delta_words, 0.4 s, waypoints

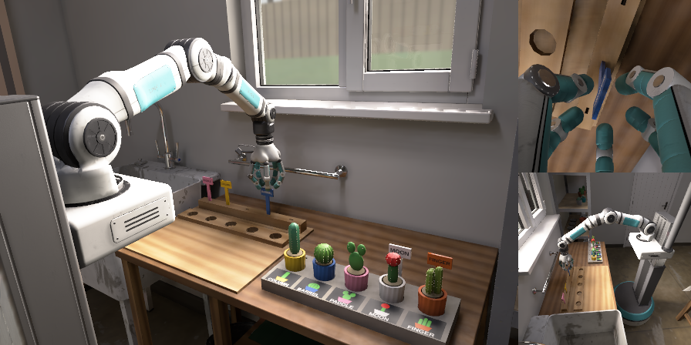R -1 457 1281, 0 100 0, 95 0 31, 44, tips 0 -30 147, 28 -9 147, 17 24 147, -18 24 146, -28 -9 146. Base. Camera 1383, -2 31 95, 100 7 0

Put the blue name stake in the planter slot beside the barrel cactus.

R down 23 open 1t500500500i501500500m500500500r500500500l500499500
